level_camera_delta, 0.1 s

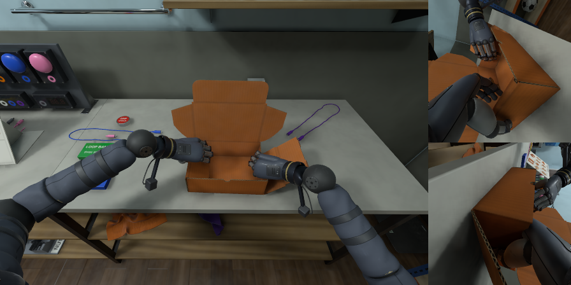R 160 528 416, 1 59 81, -100 2 0, 0, tips 16 40 124, 21 52 126, 5 52 124, -12 50 122, -28 50 109. L -60 507 419, 10 86 51, -99 10 3, 49, tips 15 -15 124, 21 -79 125, 4 -78 125, -12 -79 122, -28 -81 109. Base. Head 10 45. Camera 563, 0 71 71, 100 0 0

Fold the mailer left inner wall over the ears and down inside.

R500507500500499501500t505539477i497471483m500494497r501496499l501499500 L501510504503500517497t500499500i500500501m500504500r500505500l500504500
